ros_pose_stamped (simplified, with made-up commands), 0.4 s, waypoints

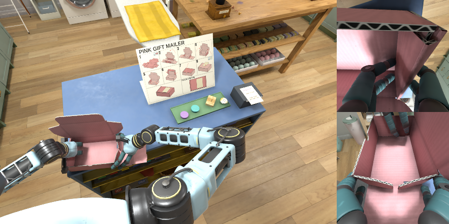R 389 -85 828, 13 74 -66, 99 -17 0, 112, tips 18 -76 125, 19 83 121, -19 70 127, -19 -70 127. L 454 96 826, 41 -6 -91, 14 99 0, 9, tips 25 25 131, 19 0 128, -19 -3 129, -19 28 134. Base. Camera 26 -212 1627, 53 -17 -83, -27 -96 2
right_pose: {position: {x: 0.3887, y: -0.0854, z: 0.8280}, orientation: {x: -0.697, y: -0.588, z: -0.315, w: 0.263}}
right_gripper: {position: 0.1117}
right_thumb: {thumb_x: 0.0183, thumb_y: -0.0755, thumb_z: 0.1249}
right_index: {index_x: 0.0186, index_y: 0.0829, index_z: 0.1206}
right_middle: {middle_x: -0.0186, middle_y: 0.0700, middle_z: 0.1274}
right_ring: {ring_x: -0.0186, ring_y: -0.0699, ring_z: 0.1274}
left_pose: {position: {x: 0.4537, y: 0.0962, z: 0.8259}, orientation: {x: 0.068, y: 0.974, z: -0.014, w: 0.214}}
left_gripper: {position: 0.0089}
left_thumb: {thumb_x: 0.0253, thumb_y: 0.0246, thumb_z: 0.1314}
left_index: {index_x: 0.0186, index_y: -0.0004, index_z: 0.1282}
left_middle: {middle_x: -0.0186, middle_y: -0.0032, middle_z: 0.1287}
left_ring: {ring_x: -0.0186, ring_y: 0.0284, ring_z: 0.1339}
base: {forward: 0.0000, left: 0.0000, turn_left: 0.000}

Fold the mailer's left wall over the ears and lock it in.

right_pose: {position: {x: 0.3882, y: -0.0836, z: 0.8274}, orientation: {x: -0.694, y: -0.592, z: -0.311, w: 0.265}}
right_thumb: {thumb_x: 0.0183, thumb_y: -0.0739, thumb_z: 0.1251}
right_index: {index_x: 0.0186, index_y: 0.0749, index_z: 0.1251}
right_middle: {middle_x: -0.0186, middle_y: 0.0696, middle_z: 0.1275}
right_ring: {ring_x: -0.0186, ring_y: -0.0696, ring_z: 0.1276}
left_pose: {position: {x: 0.4565, y: 0.0949, z: 0.8254}, orientation: {x: 0.067, y: 0.974, z: -0.017, w: 0.215}}
left_gripper: {position: 0.0000}
left_thumb: {thumb_x: 0.0248, thumb_y: 0.0194, thumb_z: 0.1305}
left_index: {index_x: 0.0186, index_y: 0.0027, index_z: 0.1265}
left_middle: {middle_x: -0.0186, middle_y: -0.0031, middle_z: 0.1287}
left_ring: {ring_x: -0.0186, ring_y: 0.0277, ring_z: 0.1340}
